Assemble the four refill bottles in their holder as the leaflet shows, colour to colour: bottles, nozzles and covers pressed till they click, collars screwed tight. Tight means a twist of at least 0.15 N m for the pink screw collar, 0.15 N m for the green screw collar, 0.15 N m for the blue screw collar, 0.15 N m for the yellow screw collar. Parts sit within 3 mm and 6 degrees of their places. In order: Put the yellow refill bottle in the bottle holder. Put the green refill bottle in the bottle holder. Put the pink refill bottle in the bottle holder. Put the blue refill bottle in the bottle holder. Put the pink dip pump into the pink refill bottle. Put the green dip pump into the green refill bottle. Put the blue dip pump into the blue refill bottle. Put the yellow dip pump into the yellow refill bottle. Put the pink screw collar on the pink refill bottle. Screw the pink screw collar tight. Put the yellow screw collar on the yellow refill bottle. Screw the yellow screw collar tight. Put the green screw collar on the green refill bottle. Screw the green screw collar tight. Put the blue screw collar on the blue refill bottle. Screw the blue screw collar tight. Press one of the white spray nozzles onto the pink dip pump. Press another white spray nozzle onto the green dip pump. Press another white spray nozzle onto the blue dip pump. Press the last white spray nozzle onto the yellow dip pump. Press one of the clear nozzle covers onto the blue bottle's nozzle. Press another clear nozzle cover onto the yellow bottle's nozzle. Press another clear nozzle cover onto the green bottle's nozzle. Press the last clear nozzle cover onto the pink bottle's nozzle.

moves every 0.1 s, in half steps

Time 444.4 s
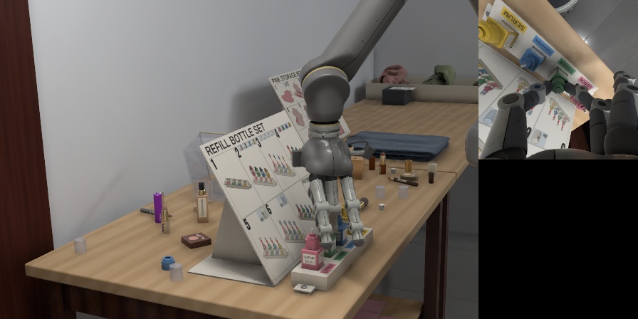C513 R536612572500600500507500400021t500477675i530606671m500521678r470606671e602473593

R500498500500608500500i500495503r500492505
R500500500500610500500e520508458
R500500500500608500500t500516494i500498501m500474489r500497501
R500498500500582500500t500507498i500502499m500488496r500501499
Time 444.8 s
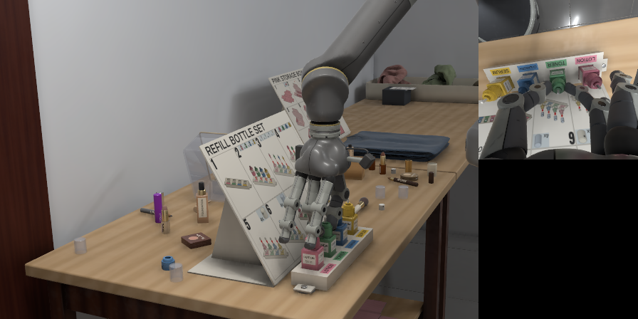C513 R536612572500600500430500429021t500477675i530602674m500521678r470598675e606475585

R500498500500546500500t500499500i500504498m500501500r500503498
R500500500500520500500t500499500m500502500
Rt500498500m500503500
Rt500497500m500503500
